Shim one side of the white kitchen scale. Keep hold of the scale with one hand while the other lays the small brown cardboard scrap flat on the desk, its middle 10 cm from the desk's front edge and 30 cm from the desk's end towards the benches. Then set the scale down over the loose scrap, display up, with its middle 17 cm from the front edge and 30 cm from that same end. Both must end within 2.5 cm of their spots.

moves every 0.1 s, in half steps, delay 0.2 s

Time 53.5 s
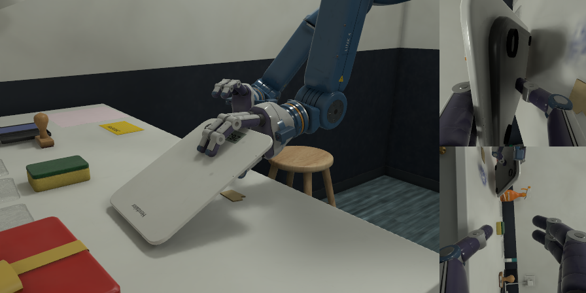C517 R500544462450498413501400502056t500462646i512536647m488536646e588484512 L497548389420521444517598512008t500510644i512486647m488486647e570458417

L506508500505500493500
L506502500506500492500
L506500500506500492500
L508502500506500492500
L508500500506500492500
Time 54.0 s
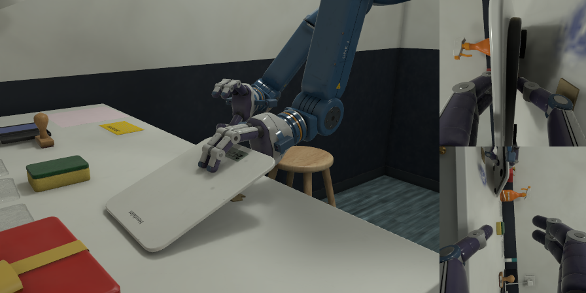C517 R501544462450498413501400502056t500462646i512536647m488536646e588484512 L497552389421527444522596515008t500512645i512487646m488487646e570457417

L506500500506500492500t500473484i500521490m500520490
hold
hold
hold
L504494499501500499500t500482492i500512495m500512495
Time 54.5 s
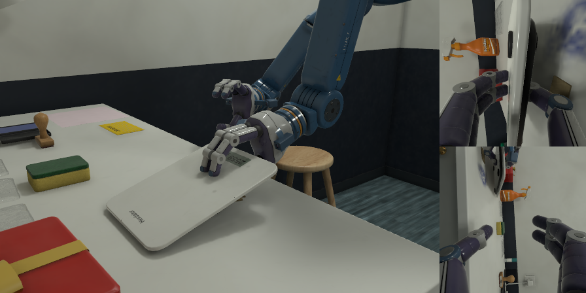C517 R501544462450498413501400502056t500462646i512536647m488536646e588484512 L497553389423534446528594519008t500513646i512488645m488488645e570455416

L506492500503500497500t500497499i500502500m500502500
L507490499503498495500t500502500i500498500m500498500
L508488500505498493500t500503499i500496500m500496500
L507488502505500493500t500507499i500491500m500491500
L506488500506500495500t500515498i500484501m500484501
